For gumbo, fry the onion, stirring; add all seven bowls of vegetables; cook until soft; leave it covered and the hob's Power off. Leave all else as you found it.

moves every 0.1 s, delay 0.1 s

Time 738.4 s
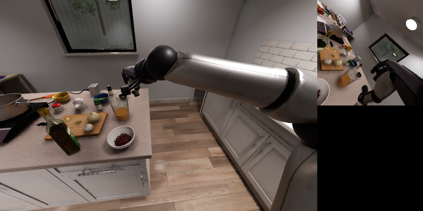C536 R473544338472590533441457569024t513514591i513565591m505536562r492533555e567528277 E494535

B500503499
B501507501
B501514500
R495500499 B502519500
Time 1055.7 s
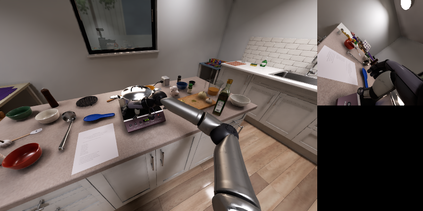C536 R460594358457590506411457513043t513511604i518568605m503568605r489568602e560580314 E476535

hold
hold
hold
hold
hold
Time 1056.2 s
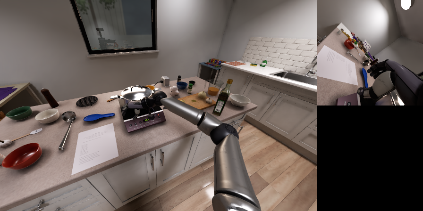C536 R460594358457590506411457513043t513511604i518568605m503568605r489568602e560580314 E476535

hold
hold
hold
hold
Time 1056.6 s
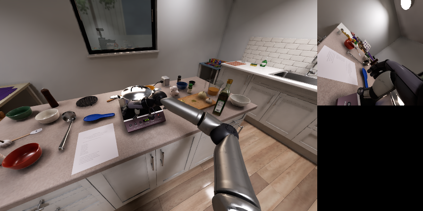C536 R460594358457590506411456513043t513511604i518568605m503568605r489568602e560580314 E476535

hold
hold
hold
hold
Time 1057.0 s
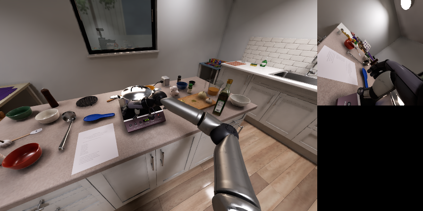C536 R460594358457590506411457513043t513511604i518568605m503568605r489568602e560580314 E476535

hold
hold
hold
hold
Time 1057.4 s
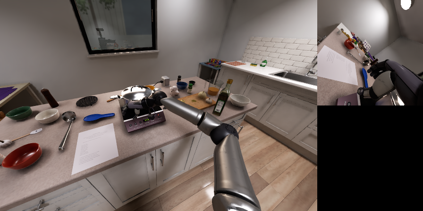C536 R460594358457590506411456513043t513511604i518568605m503568605r489568602e560580314 E476535

hold
hold
hold
hold
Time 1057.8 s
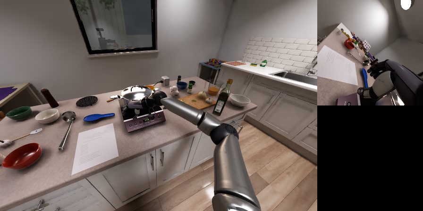C536 R460594358457590506411456513043t513511604i518568605m503568605r489568602e560580314 E476535

hold
hold
hold
hold
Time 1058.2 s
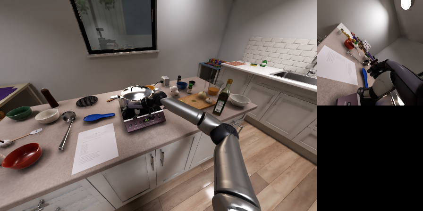C536 R460594358457590506411457513043t513511604i518568605m503568605r489568602e560580314 E476535

hold
hold
hold
hold
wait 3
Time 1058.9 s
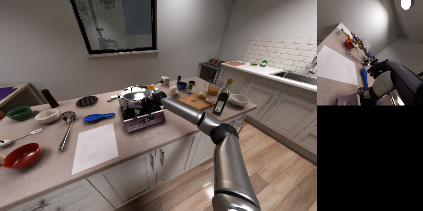C536 R460594358457590506411457513043t513511604i518568605m503568605r489568602e560580314 E476535

hold
hold
hold
hold
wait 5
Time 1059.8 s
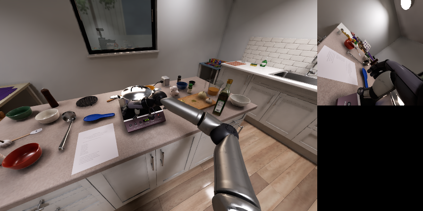C536 R460594358457590506411456513043t513511604i518568605m503568605r489568602e560580314 E476535

hold
hold
hold
hold
hold
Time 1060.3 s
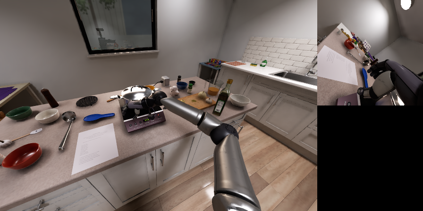C536 R460594358457590506411456513043t513511604i518568605m503568605r489568602e560580314 E476535

hold
hold
hold
hold
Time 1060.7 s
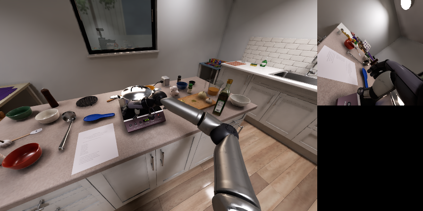C536 R460594358457590506411457513043t513511604i518568605m503568605r489568602e560580314 E476535

hold
hold
hold
hold
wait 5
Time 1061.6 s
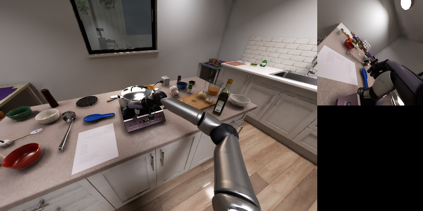C536 R460594358457590506411456513043t513511604i518568605m503568605r489568602e560580314 E476535

hold
hold
hold
hold
hold
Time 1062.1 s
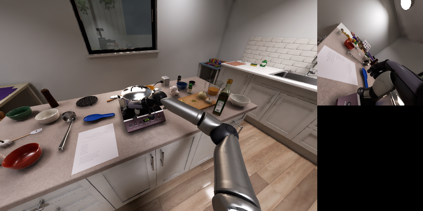C536 R460594358457590506411457513043t513511604i518568605m503568605r489568602e560580314 E476535

hold
hold
hold
hold
hold
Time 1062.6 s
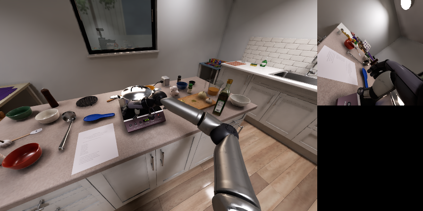C536 R460594358457590506411457513043t513511604i518568605m503568605r489568602e560580314 E476535

hold
hold
hold
hold
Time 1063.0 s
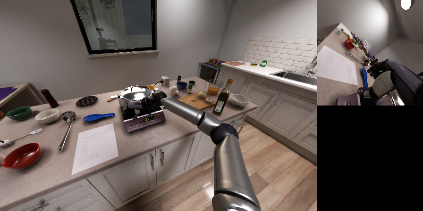C536 R460594358457590506411457513043t513511604i518568605m503568605r489568602e560580314 E476535

hold
hold
hold
hold
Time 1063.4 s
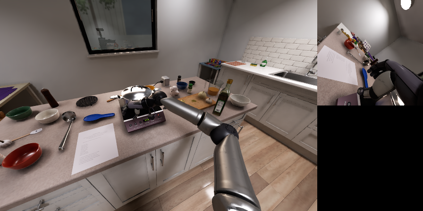C536 R460594358457590506411456513043t513511604i518568605m503568605r489568602e560580314 E476535

hold
hold
hold
hold
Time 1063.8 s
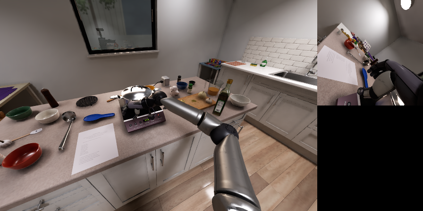C536 R460594358457590506411456513043t513511604i518568605m503568605r489568602e560580314 E476535

hold
hold
hold
hold
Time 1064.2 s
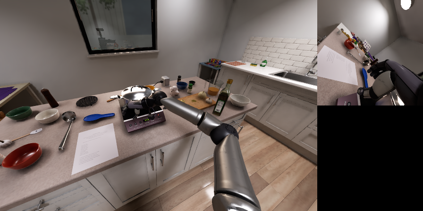C536 R460594358457590506411456513043t513511604i518568605m503568605r489568602e560580314 E476535

hold
hold
hold
hold
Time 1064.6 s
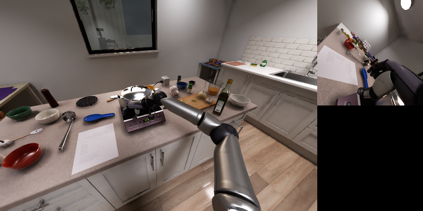C536 R460594358457590506411457513043t513511604i518568605m503568605r489568602e560580314 E476535

hold
hold
hold
hold
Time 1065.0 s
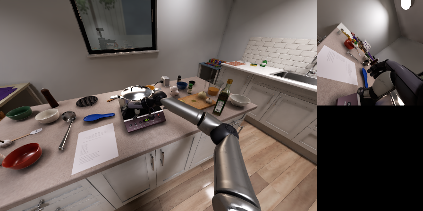C536 R460594358457590506411457513043t513511604i518568605m503568605r489568602e560580314 E476535

hold
hold
hold
hold
